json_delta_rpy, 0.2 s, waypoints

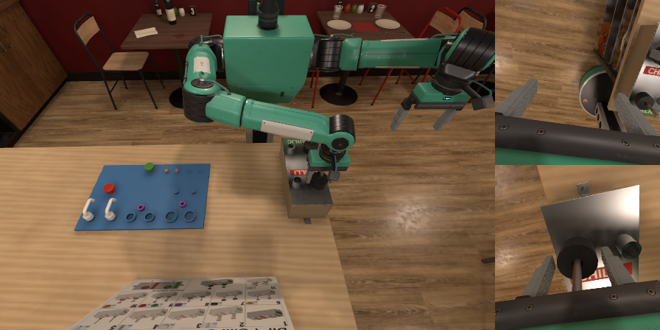R 557 165 135, 0 0 -100, 0 -100 0, 66. L 501 401 317, 0 0 -100, 0 -100 0, 110. Base. Camera 987 -64 758, -62 -1 -79, -1 100 -1

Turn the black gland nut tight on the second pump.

{"right": {"position": {"x": 0.1, "y": 0.6, "z": -0.4}, "rotation": {"roll": -0.1, "pitch": 0.1, "yaw": 7.0}}, "left": {"position": {"x": 0.0, "y": 0.2, "z": 0.0}}, "base": {"forward": 0.2, "left": 0.0, "turn_left": 0.0}}
